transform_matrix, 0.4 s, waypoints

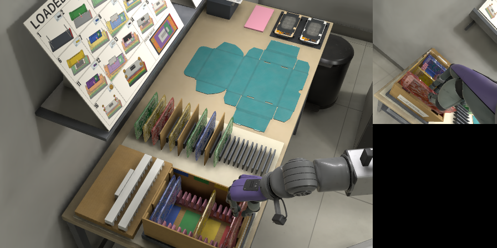R 547 446 187, -1 0 -100, 94 33 -1, 3, tips 15 38 122, 24 57 122, 6 56 123, -8 28 64, -17 31 56. Base. Camera 292 946 1205, 42 -48 -77, -76 -65 0
matrix: -0.328 0.945 -0.012 0.547 0.945 0.328 0.005 0.446 0.008 -0.010 -1.000 0.187; gripper: 0.003; thumb: 0.015 0.038 0.122; index: 0.024 0.057 0.122; middle: 0.006 0.056 0.123; ring: -0.008 0.028 0.064; little: -0.017 0.031 0.056
base: 0.000 0.000 0.000

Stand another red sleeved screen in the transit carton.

matrix: -0.328 0.945 -0.012 0.546 0.945 0.328 0.005 0.446 0.008 -0.010 -1.000 0.143; gripper: 0.000; thumb: 0.017 0.050 0.118; index: 0.022 0.050 0.120; middle: 0.005 0.049 0.120; ring: -0.009 0.029 0.062; little: -0.017 0.031 0.057
